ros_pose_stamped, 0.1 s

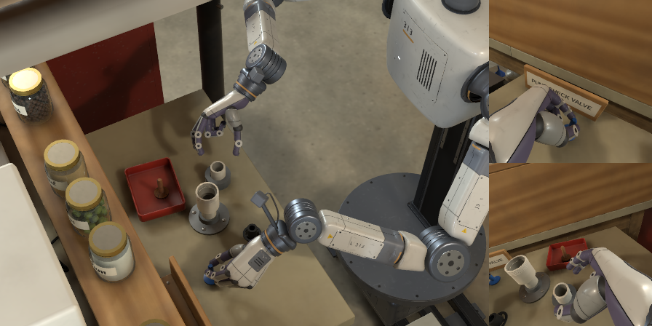R 570 -111 82, 37 65 -67, 86 -50 0, 64, tips 15 7 124, 24 86 125, 6 86 126, -10 40 66, -21 39 60. L 712 138 53, 49 -58 -66, -77 -64 0, 0, tips 15 -37 124, 16 -59 125, 7 -44 72, -10 -40 64, -21 -39 58. Camera 1039 916 1547, -28 -53 -80, -88 47 -1
right_pose: {position: {x: 0.5698, y: -0.1108, z: 0.0824}, orientation: {x: -0.791, y: -0.455, z: -0.354, w: 0.204}}
right_gripper: {position: 0.0642}
right_thumb: {thumb_x: 0.0151, thumb_y: 0.0070, thumb_z: 0.1244}
right_index: {index_x: 0.0238, index_y: 0.0861, index_z: 0.1254}
right_middle: {middle_x: 0.0062, middle_y: 0.0862, middle_z: 0.1255}
right_ring: {ring_x: -0.0097, ring_y: 0.0404, ring_z: 0.0663}
right_little: {little_x: -0.0211, little_y: 0.0389, little_z: 0.0599}
left_pose: {position: {x: 0.7123, y: 0.1383, z: 0.0531}, orientation: {x: 0.825, y: -0.384, z: 0.376, w: 0.175}}
left_gripper: {position: 0.0000}
left_thumb: {thumb_x: 0.0150, thumb_y: -0.0367, thumb_z: 0.1241}
left_index: {index_x: 0.0157, index_y: -0.0593, index_z: 0.1247}
left_middle: {middle_x: 0.0067, middle_y: -0.0441, middle_z: 0.0716}
left_ring: {ring_x: -0.0096, ring_y: -0.0403, ring_z: 0.0637}
left_little: {little_x: -0.0212, little_y: -0.0390, little_z: 0.0579}

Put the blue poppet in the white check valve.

right_pose: {position: {x: 0.5703, y: -0.1112, z: 0.0821}, orientation: {x: -0.792, y: -0.455, z: -0.353, w: 0.204}}
right_gripper: {position: 0.0646}
right_thumb: {thumb_x: 0.0152, thumb_y: 0.0065, thumb_z: 0.1239}
right_index: {index_x: 0.0239, index_y: 0.0864, index_z: 0.1256}
right_middle: {middle_x: 0.0062, middle_y: 0.0868, middle_z: 0.1252}
right_ring: {ring_x: -0.0098, ring_y: 0.0405, ring_z: 0.0664}
right_little: {little_x: -0.0211, little_y: 0.0393, little_z: 0.0594}
left_pose: {position: {x: 0.7108, y: 0.1346, z: 0.0703}, orientation: {x: 0.825, y: -0.384, z: 0.376, w: 0.175}}
left_thumb: {thumb_x: 0.0159, thumb_y: -0.0445, thumb_z: 0.1216}
left_index: {index_x: 0.0167, index_y: -0.0524, index_z: 0.1229}
left_middle: {middle_x: 0.0067, middle_y: -0.0441, middle_z: 0.0687}
left_ring: {ring_x: -0.0096, ring_y: -0.0403, ring_z: 0.0608}
left_little: {little_x: -0.0201, little_y: -0.0390, little_z: 0.0562}
